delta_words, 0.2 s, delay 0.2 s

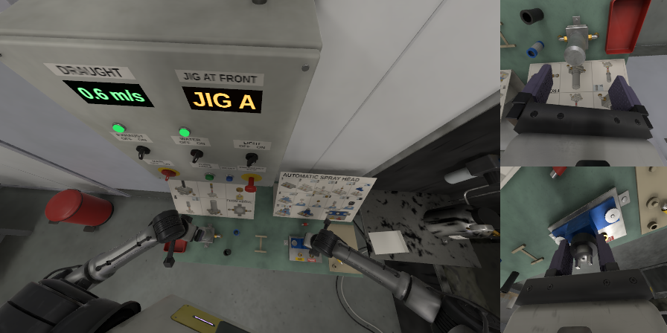R 275 837 15, 0 100 0, 92 0 -39, 40. L -239 693 56, 0 100 0, -95 0 32, 94. Base. Camera 938, 0 90 44, 100 0 0

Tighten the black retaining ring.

R left 1 cw 50 close 11 L right 0
